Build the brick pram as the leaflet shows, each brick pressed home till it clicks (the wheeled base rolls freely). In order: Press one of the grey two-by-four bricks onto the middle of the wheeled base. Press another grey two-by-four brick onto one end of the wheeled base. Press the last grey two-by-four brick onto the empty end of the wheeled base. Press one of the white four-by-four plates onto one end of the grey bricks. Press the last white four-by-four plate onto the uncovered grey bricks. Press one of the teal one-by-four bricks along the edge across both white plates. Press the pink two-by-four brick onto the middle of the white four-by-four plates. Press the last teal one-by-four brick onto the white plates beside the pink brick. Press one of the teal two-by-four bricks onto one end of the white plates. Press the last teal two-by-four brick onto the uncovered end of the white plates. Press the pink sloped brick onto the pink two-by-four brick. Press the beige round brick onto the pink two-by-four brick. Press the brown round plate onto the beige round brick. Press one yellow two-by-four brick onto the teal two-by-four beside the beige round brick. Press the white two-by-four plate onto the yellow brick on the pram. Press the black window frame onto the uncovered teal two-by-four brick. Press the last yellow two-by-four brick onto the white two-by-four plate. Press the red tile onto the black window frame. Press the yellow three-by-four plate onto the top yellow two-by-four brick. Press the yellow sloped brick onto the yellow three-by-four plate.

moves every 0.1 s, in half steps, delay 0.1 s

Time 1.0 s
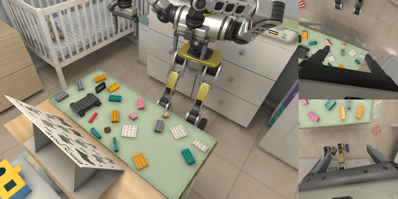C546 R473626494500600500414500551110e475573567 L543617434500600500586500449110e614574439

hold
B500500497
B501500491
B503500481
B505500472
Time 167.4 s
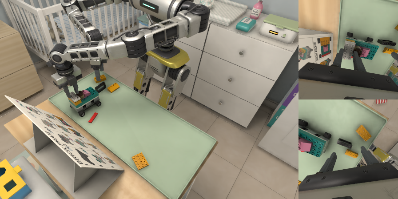C546 R440671462500600500503500600076e402607522 L417666419500600500568500573015e488599419

hold
L500502500
L500510500
L500522500
L500526500
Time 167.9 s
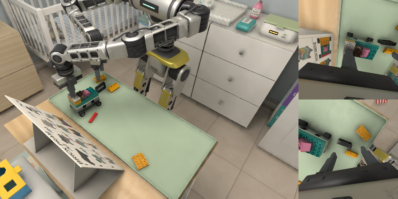C546 R440671462500600500503500600076e402607522 L417667419500600500568500573000e488599419

L502534500
L502538500
L504540502
L504542502
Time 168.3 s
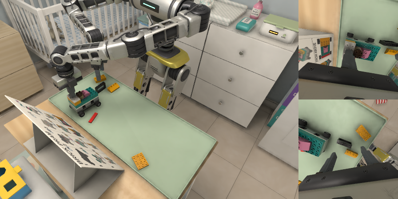C546 R441671462500600500503500600076e402607522 L416668419499600500568501573000e487600421

L504540504
L504528504
L504516504
L502504502
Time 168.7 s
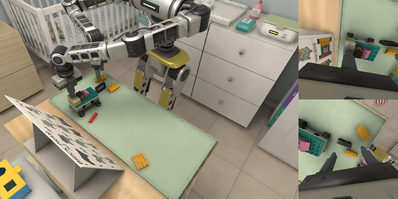C546 R441671462500600500503500600076e402607522 L416668419500600500568501573000e487600421

L502494502
L502488502
L500486500
L500490500
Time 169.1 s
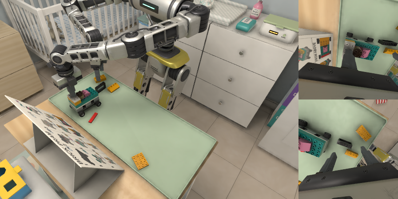C546 R440671462500600500503500600076e402607522 L417667419500600500568500573000e487599419

hold
hold
hold
R498506498500510500500 L514492484500502500540
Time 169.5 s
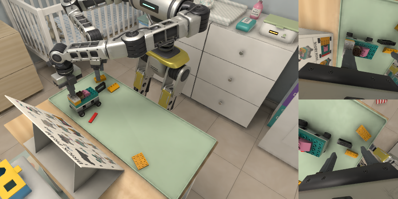C546 R440671462500600500503500600076e402607522 L417666419500600500568500573000e488598419

R496512496500522500500 L534486469500506500540
R498514492500528500500 L555496451500506500540
R498516492500532500500 L569510441500506500517
R496518492500536500500 L573516435500508500500
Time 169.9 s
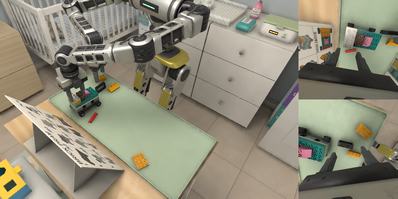C546 R440673461500600500520500598076e403609522 L426665411500600500571500570056e495597408

R496520494500536500500 L575516435500510500500
R496520496500536500500 L575516435500508500500
R498518496500534500500 L575516435500508498500e569494453
R500516498500530500500 L573518435500508498500
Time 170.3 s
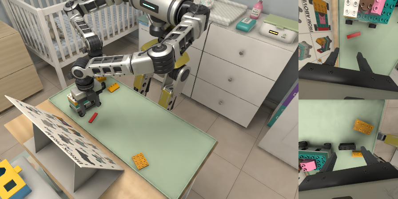C546 R439678460500600501546500589076e404612522 L443668397499600500575501566056e511597394

R498514498498524500500 L573516433500508500500
R498514498498514500500 L575516435502508500500
R500512500500506500500 L575516435502508498500
L573516435500508498500
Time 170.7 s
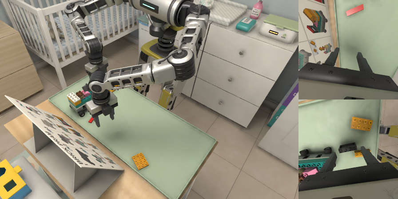C546 R439681459500600500559500580076e405615522 L460672383499600500580500560056e527596386

R500502500 L573516435500508500500
L575516435500508500500
L575518433500508500500
L573518435500508500500
